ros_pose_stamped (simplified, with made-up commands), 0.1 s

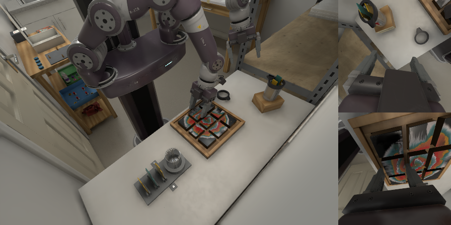R 335 62 50, -1 -32 -95, 100 -1 0, 58. L 344 340 176, 34 5 -94, -75 -58 -31, 94. Base. Camera 652 -283 611, -54 34 -77, 64 76 -12
right_pose: {position: {x: 0.3346, y: 0.0622, z: 0.0500}, orientation: {x: 0.701, y: 0.695, z: -0.114, w: 0.111}}
right_gripper: {position: 0.0580}
left_pose: {position: {x: 0.3438, y: 0.3404, z: 0.1765}, orientation: {x: -0.878, y: 0.445, z: -0.144, w: 0.102}}
left_gripper: {position: 0.0939}
base: {forward: 0.0000, left: 0.0000, turn_left: 0.000}

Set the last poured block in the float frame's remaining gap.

right_pose: {position: {x: 0.3343, y: 0.0527, z: 0.0858}, orientation: {x: 0.701, y: 0.695, z: -0.116, w: 0.111}}
left_pose: {position: {x: 0.3437, y: 0.3402, z: 0.1766}, orientation: {x: -0.878, y: 0.445, z: -0.144, w: 0.103}}
